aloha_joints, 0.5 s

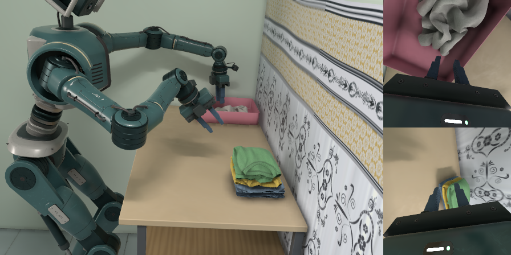R joints 70 46 -70 120 -136 79 -22, 521 -139 166, 67 14 -73, 74 -1 67, 35. L joints 94 41 -105 56 98 -75 -151, 609 367 96, 10 0 -99, 26 -97 3, 32. Torso joints 340. Base. Camera 341 -1385 646, 8 93 -37, 100 -6 6
[1.636, 0.722, -1.836, 0.985, 1.709, -1.316, -2.630, 0.29, 1.217, 0.802, -1.218, 2.098, -2.374, 1.375, -0.384, 0.32, 0.340, 0.000, 0.000, 0.000]

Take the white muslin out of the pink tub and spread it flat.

[1.602, 0.713, -1.824, 0.951, 1.714, -1.311, -2.706, 0.29, 1.217, 0.803, -1.218, 2.098, -2.373, 1.375, -0.383, 0.32, 0.340, 0.000, 0.000, 0.000]
